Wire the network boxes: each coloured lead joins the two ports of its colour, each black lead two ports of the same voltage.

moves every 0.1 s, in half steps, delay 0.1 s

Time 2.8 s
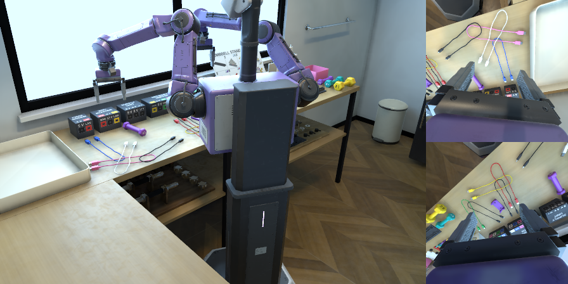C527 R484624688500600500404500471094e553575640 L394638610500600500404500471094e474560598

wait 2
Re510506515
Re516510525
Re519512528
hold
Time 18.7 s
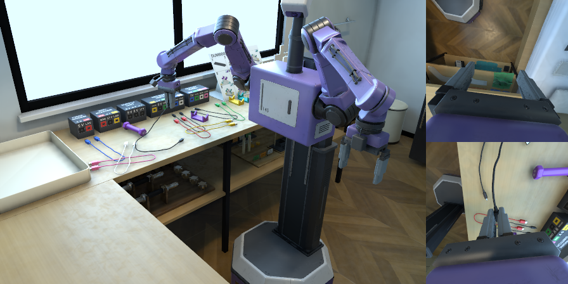C527 R449659654502600504414500550011e512567613 L600638469500600500563500422094e582560547

R494372506499494498500
R487378516499484498500
R473398535500462500500
R459428553500442500500
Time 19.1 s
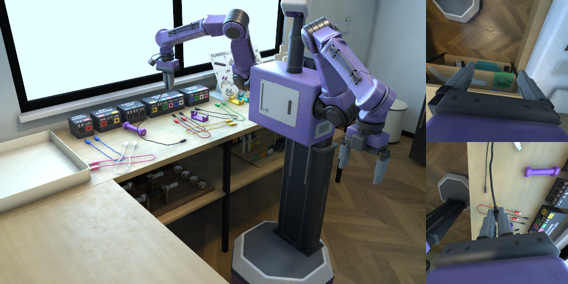C527 R448637655502600504412500547011e520562617 L601638469500600500563500422094e582560547

R447470568500426500500
R441502574500420500500e446492564
R441524574500418500500e437502553
R441534574501418502500e438508555
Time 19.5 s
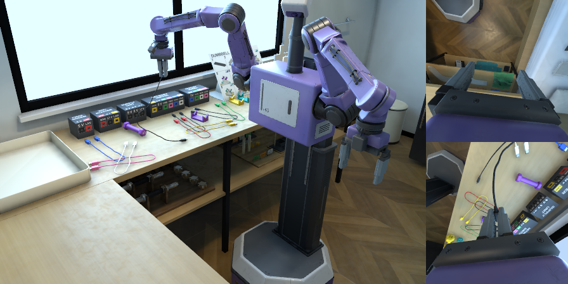C527 R440628665501600505400500510011e515559629 L601638469500600500563500422094e582560547

R441542574501420502500
R441552577501422502500
R441566577501430502500
R441582574501440502500
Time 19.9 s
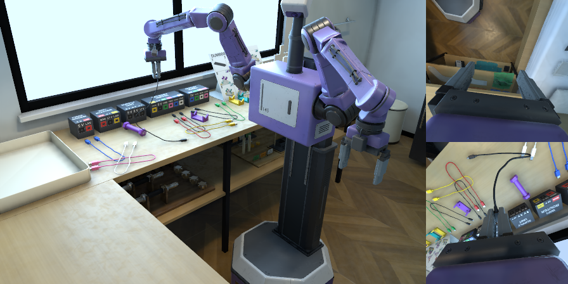C527 R429635678499600504407500462011e503560640 L601638469500600500563500422094e582560547

R447596568501456502500
R451606561501470502500
R459612553
R461616547
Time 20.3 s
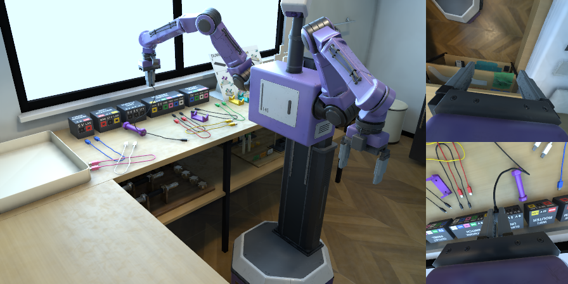C527 R420650691498600504423500436011e491567653 L600638469500600500563500422094e582560547

R467616541
R473616535
R481612526
R488608518
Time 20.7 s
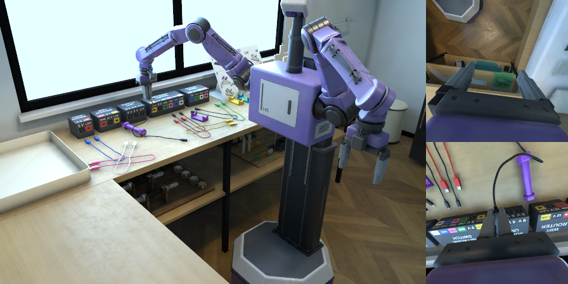C527 R413670698497600504425501434011e481577660 L600638469500600500563500422094e582560547

R490602511
R491594508
R487568513
R484542520
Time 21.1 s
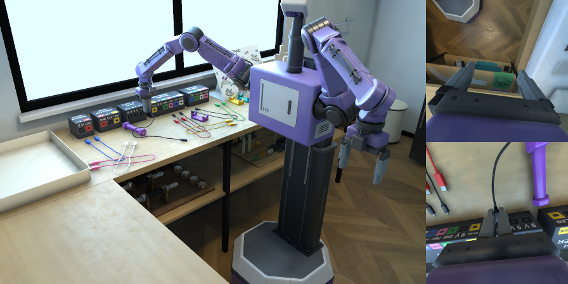C527 R411688701497600504425500434011e474587664 L600638469500600500563500422094e582560547

R487516516
hold
hold
hold
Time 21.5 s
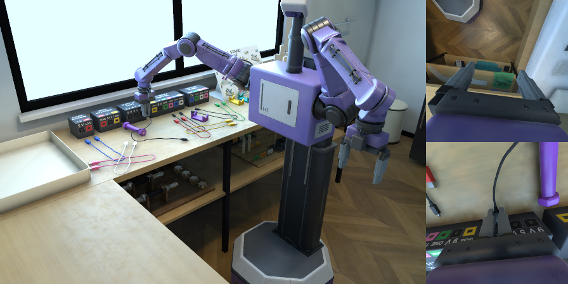C527 R409694704497600504425500434011e472592667 L600638469500600500563500422094e582560547

hold
hold
hold
hold
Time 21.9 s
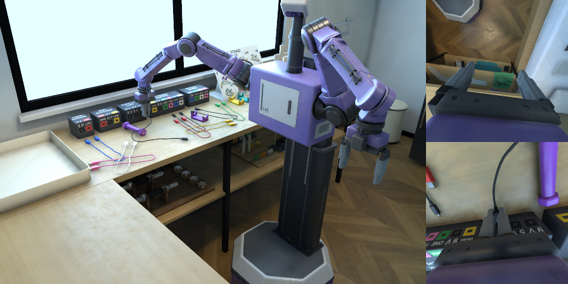C527 R409694703497600504425500434011e472592666 L600638469500600500563500422094e582560547

hold
hold
hold
hold
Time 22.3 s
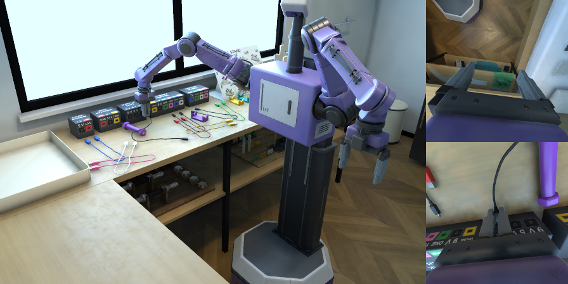C527 R409694703497600504425500434011e472592666 L600638469500600500563500422094e582560547

R496498505
R490498511
R485498517
R481500522
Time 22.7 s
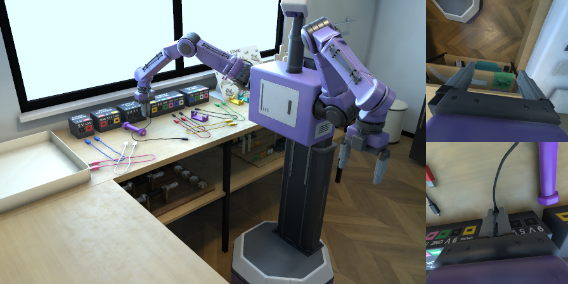C527 R408693704497600504425500434011e471593667 L600638469500600500563500422094e582560547

R480500525501500502500
R479500526503500505500
R480500525
R483500518
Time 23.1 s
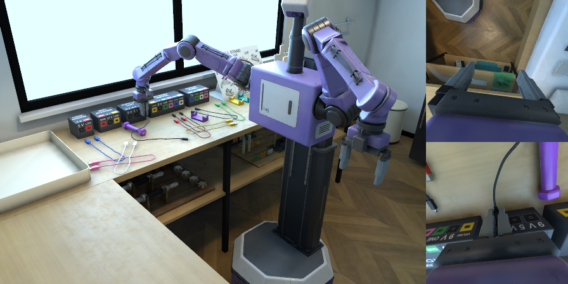C527 R406694706497600503425500434011e470597670 L601638468500600500563500422094e582560547

R489500512504500502500
R493500504
R498500501501500502500
R501498497
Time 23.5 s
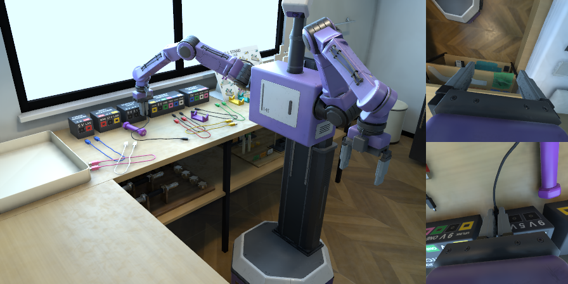C527 R406694707497600503425500434011e470597670 L601638468500600500563500422094e582560547

R503498498500500500500
R503498498
hold
R503498498
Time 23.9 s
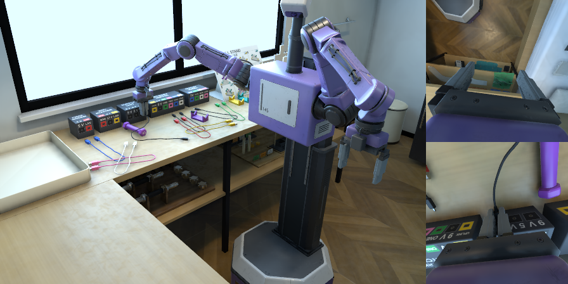C527 R406694707497600503425500434011e471596669 L600638469500600500563500422094e582560547

hold
R502498496500500500510
hold
R502496496
R503490498
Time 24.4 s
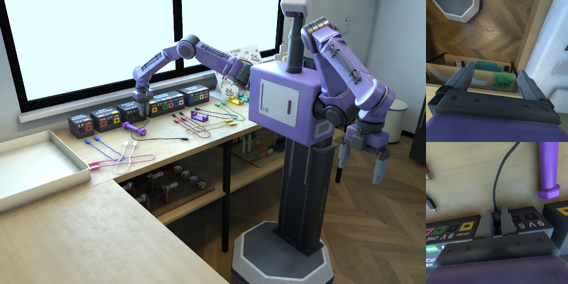C527 R406693706497600504425500434021e471595669 L600638469500600500563500422094e582560547

R507476496
R512454490
R515432483
R513416484
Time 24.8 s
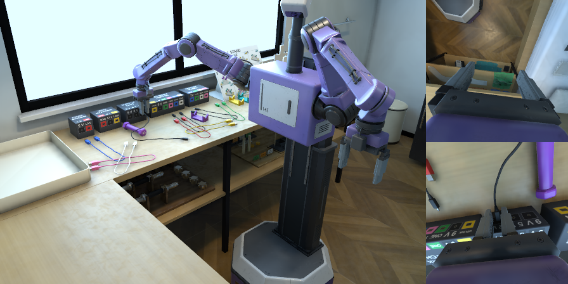C527 R407690705497600504425500434021e472592668 L600638469500600500563500422094e582560547

R508412490
R505428497
R500450500
R500474500
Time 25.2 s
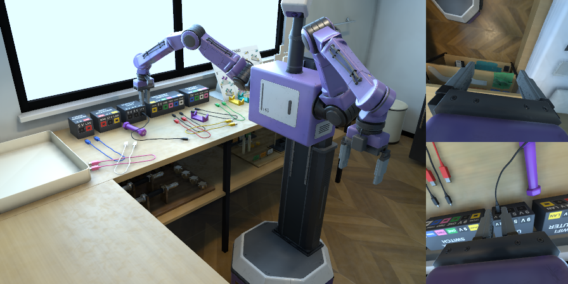C527 R409675703496600504425500434021e477583665 L601638469500600500563500422094e582560547

hold
hold
hold
B500500499
B500500489
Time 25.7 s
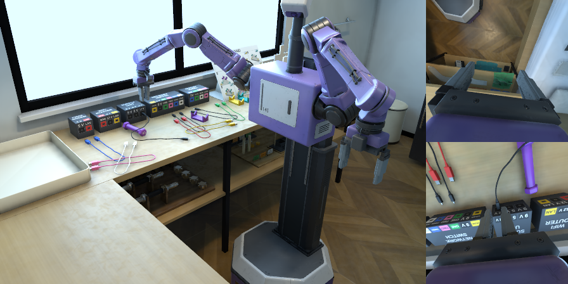C527 R409672703497600504425500434021e478582665 L600638469500600500563500422094e582560547

B500500472
R502500503 L498500501 B500500455
R502502506 L497498502 B500500451
B500500460
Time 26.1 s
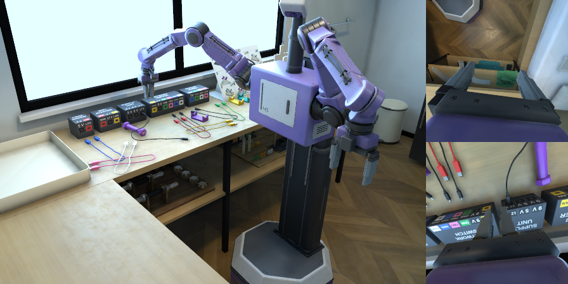C527 R415672715497600504420500439021e481582672 L591638468500600500558500418094e577560548

B501500479
R499496496 B507500494
L504504495 B520500502
R496498493 B536500502
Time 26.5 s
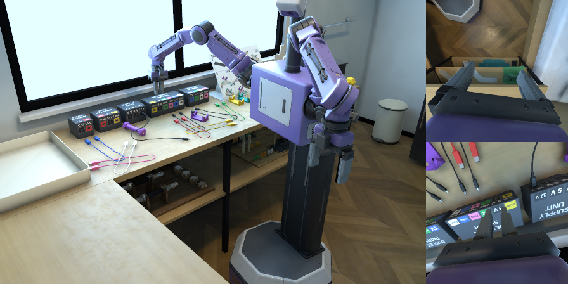C527 R423672729497600504416499446021e485582680 L578638468500600500551500414094e571560548

B549500502
B556500502
B557500502
B551500501
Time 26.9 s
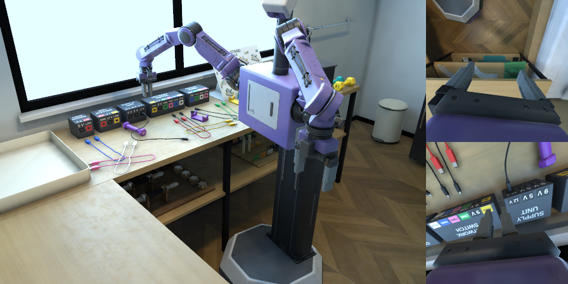C527 R407672718497600504416500445021e470582670 L563638459500600500551500414094e556560539

L506498501 B539500501
B523500500
B508500504
B500500517
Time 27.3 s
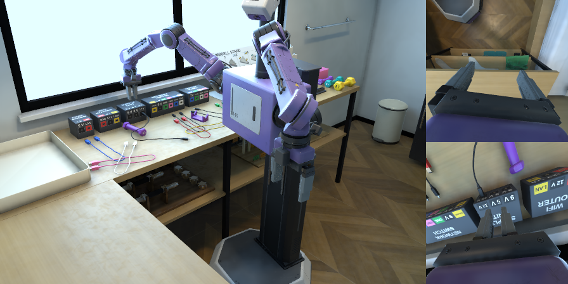C527 R391672708498600504416500445021e455582661 L549638449501600500552500414094e542560530

L509498503 B499500536
R499498496 B500500551
L500504493 B500500554
R496500493 B500500546
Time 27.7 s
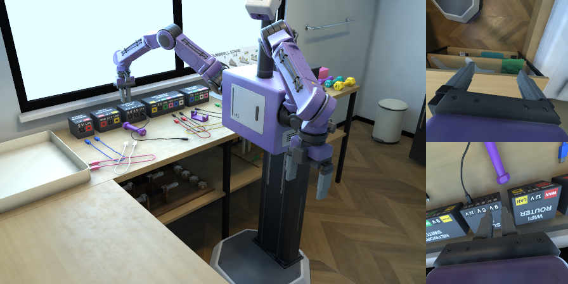C527 R383672694497600503421499438021e450582652 L563638450500600500559500419094e548560529

L501498502 B500500528
R504500507
R503502508 L496498505
hold
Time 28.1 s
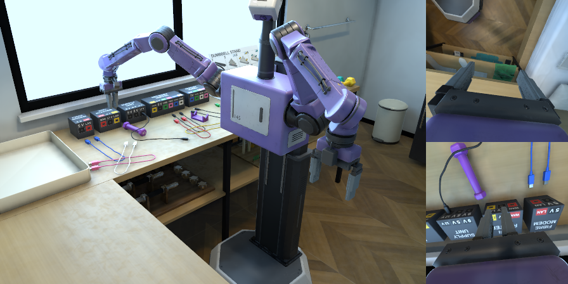C527 R375672677497600504427500431021e445582641 L577638451500600500566500425094e554560529

hold
hold
hold
hold
